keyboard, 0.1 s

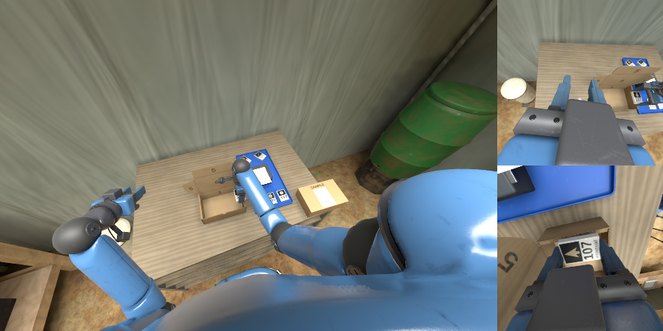R -49 782 418, -7 100 -5, 27 -3 -96, 69. L -395 508 285, -10 58 81, 99 0 12, 36. Base. Head -17 52. Camera 1690, 0 79 62, 100 0 0

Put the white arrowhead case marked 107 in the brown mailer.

R> a8 f1 i1 l1 x4
